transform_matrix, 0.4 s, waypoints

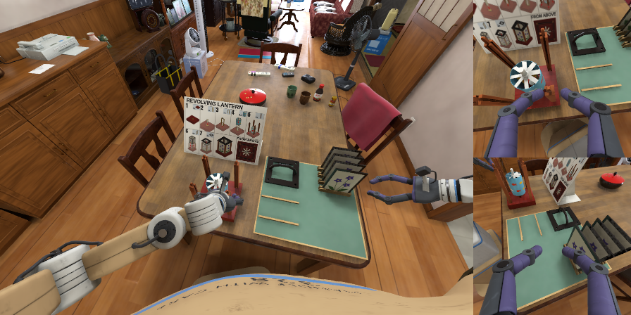R 316 -515 968, 52 57 -64, 73 -68 -1, 32, tips 0 -24 146, 0 24 146. L 379 -31 947, 56 -26 -78, -46 -89 -3, 27, tips 0 22 145, 0 -21 146. Base. Head -9 51. Camera 89 -16 1506, 62 -10 -78, -16 -99 0
right matrix: 0.439 0.735 0.517 0.316 0.469 -0.678 0.565 -0.515 0.766 -0.005 -0.642 0.968; gripper: 0.032; thumb: 0.000 -0.024 0.146; index: 0.000 0.024 0.146
left matrix: 0.686 -0.458 0.565 0.379 -0.376 -0.888 -0.264 -0.031 0.623 -0.031 -0.782 0.947; gripper: 0.027; thumb: 0.000 0.022 0.145; index: 0.000 -0.021 0.146
base: 0.000 0.000 0.000
head: -0.158 0.891

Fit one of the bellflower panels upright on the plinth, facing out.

right matrix: 0.439 0.735 0.517 0.316 0.470 -0.679 0.565 -0.514 0.766 -0.005 -0.643 0.969
left matrix: 0.389 -0.781 0.490 0.385 -0.559 -0.622 -0.548 -0.059 0.732 -0.061 -0.678 0.992; gripper: 0.031; thumb: 0.000 0.024 0.146; index: 0.000 -0.024 0.146
head: -0.172 0.901
